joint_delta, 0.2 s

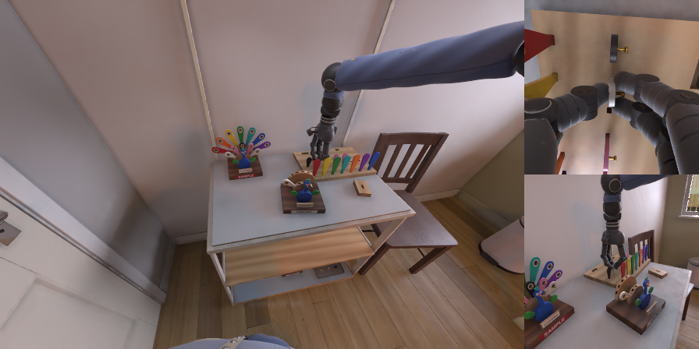R joints 114 24 -122 87 -70 23 132, 864 -155 840, -2 0 -100, 95 33 -1, 0, tips 0 -12 176, 15 11 178, -15 11 178. Torso joints 511. Base. Camera 141 9 1335, 74 12 -66, 15 -99 0

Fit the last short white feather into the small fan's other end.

R509499495501502508500499t500513493i500489495m500489495 T501 B500500500
